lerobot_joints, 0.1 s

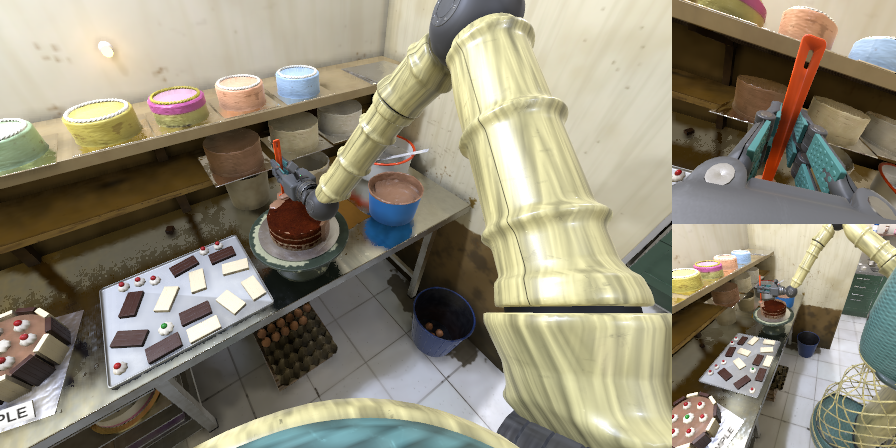R joints 121 16 19 107 -21 65 -17, 916 -114 1151, 95 30 -2, 30 -95 0, 17. Torso joints 788. Base. Camera 129 -27 1642, 69 -24 -69, -32 -95 0
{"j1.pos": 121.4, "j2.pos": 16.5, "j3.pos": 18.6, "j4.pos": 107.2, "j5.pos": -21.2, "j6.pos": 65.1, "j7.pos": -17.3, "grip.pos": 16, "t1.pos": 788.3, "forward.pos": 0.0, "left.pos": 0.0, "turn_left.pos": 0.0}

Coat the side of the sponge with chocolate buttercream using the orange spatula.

{"j1.pos": 121.4, "j2.pos": 14.7, "j3.pos": 19.6, "j4.pos": 107.9, "j5.pos": -9.3, "j6.pos": 69.3, "j7.pos": -21.7, "grip.pos": 0, "t1.pos": 788.4, "forward.pos": 0.0, "left.pos": 0.0, "turn_left.pos": 0.0}
